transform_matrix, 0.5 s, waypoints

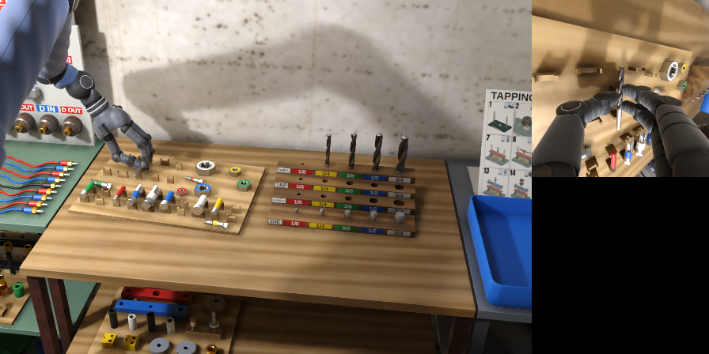R 577 -888 43, -45 -35 -82, -66 -49 57, 3, tips 0 -14 176, 15 12 178, -15 12 177. Base. Camera -827 -118 967, 64 -56 -53, -66 -76 1
matrix: 0.603 -0.660 -0.449 0.577 -0.798 -0.491 -0.349 -0.888 0.010 0.569 -0.823 0.043; gripper: 0.003; thumb: 0.000 -0.014 0.176; index: 0.015 0.012 0.178; middle: -0.015 0.012 0.177
base: 0.000 0.000 0.000

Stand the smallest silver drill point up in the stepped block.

matrix: 0.573 -0.727 -0.377 0.561 -0.814 -0.452 -0.365 -0.901 0.095 0.517 -0.851 0.097; gripper: 0.000; thumb: 0.000 -0.002 0.170; index: 0.015 0.002 0.173; middle: -0.015 0.004 0.174
